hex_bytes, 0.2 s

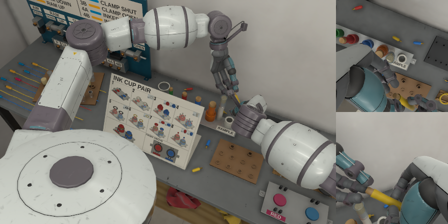R 283 838 660, -26 82 52, 89 -1 46, 3, tips 24 41 133, 27 73 135, 9 55 79. L 251 788 714, 40 52 -75, 27 -85 -44, 23, tips 21 -36 153, 34 -80 155, 9 -79 154. Base. Camera 1059, 0 80 61, 100 -1 0

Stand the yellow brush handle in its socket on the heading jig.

800800800800800800FFF8008008008008008008008008008077FA8BB800800800CFC800800800800800800800800800800800800
